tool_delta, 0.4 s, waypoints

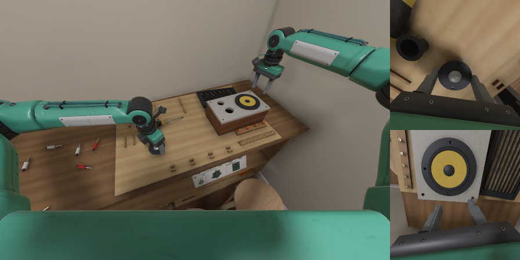R 325 372 577, 0 100 0, -59 0 81, 56. L -171 490 309, 1 100 0, 77 0 -64, 71. Base. Head 0 50. Camera 538, 0 77 63, 100 0 0

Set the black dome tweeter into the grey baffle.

R500500500 L500500490500500500490 B500500500
